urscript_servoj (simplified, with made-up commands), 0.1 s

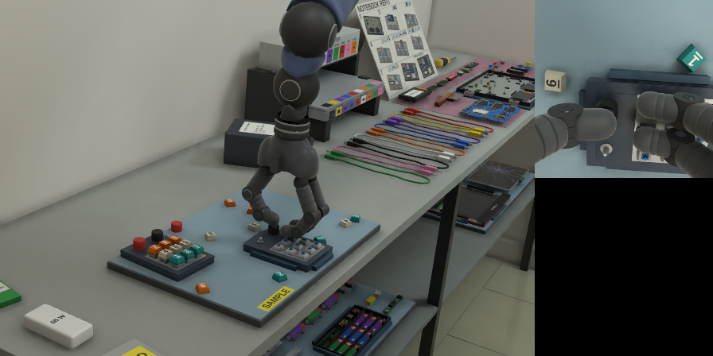R joints 110 6 -126 111 -52 6 12, 632 81 45, 2 0 -100, -100 2 -2, 13, tips 0 -17 155, 15 19 160, -15 18 160. Torso joints 684. Base. Camera 38 1236 654, 44 -82 -37, -86 -50 7
servoj([1.9215, 0.1021, -2.2064, 1.9400, -0.9017, 0.1023, 0.2161])
rq_move(232)
set_thumb([0.000, -0.017, 0.155])
set_index([0.015, 0.019, 0.160])
set_middle([-0.015, 0.018, 0.160])
set_torso([0.684])
set_base([0.000, 0.000, 0.0000])

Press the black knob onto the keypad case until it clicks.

servoj([1.9067, 0.0990, -2.2137, 1.9279, -0.8974, 0.1009, 0.2071])
rq_move(227)
set_thumb([0.000, -0.021, 0.160])
set_index([0.015, 0.019, 0.161])
set_torso([0.683])
set_base([0.000, 0.000, 0.0002])
